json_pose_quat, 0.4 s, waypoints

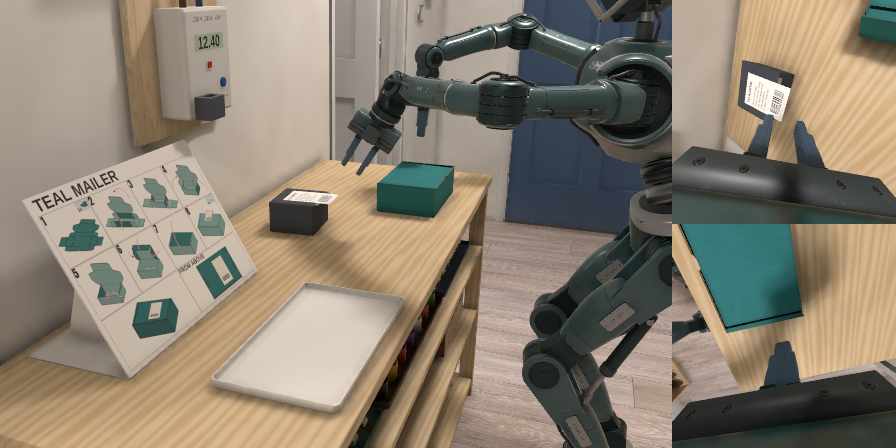R 555 -141 161, 7 -1 -100, 100 1 7, 0. L 620 262 160, 50 5 -86, -86 -9 -51, 30. Base. Camera 146 1687 556, 32 -88 -34, -94 -34 0
{"right": {"position": [0.555, -0.141, 0.161], "rotation": [0.026, 0.704, 0.710, 0.021], "gripper": 0.000}, "left": {"position": [0.620, 0.262, 0.160], "rotation": [0.195, -0.715, 0.648, -0.177], "gripper": 0.030}, "base": [0.000, 0.000, 0.000]}

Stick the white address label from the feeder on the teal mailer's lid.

{"left": {"position": [0.630, 0.265, 0.107], "rotation": [0.355, -0.656, 0.586, -0.318]}}
